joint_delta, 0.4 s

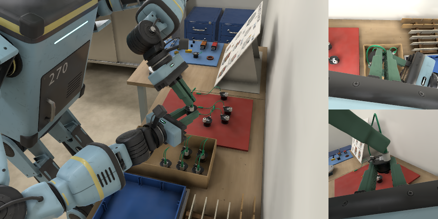R joints 70 45 -74 113 122 4 115, 505 -22 177, 49 87 -2, 87 -49 1, 25. L joints 124 14 -101 113 55 -77 92, 504 -30 225, 65 -15 -75, -24 -97 -1, 6. Torso joints 443. Base. Camera 644 -654 667, -26 76 -60, 95 30 -4

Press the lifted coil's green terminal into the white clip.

R501499505504498502498475 L494500499495504502494494
